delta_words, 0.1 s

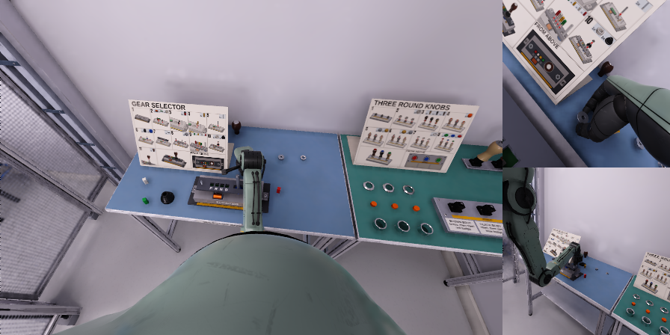R -43 776 547, -1 100 5, -20 -5 98, 14, tips 20 32 149, 20 77 151, 8 52 90, -14 48 80. Base. Camera 1647, 0 81 58, 100 0 0

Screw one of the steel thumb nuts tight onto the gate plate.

R up 5 close 14t501517495i502486495m500499496r500500496 B500500500
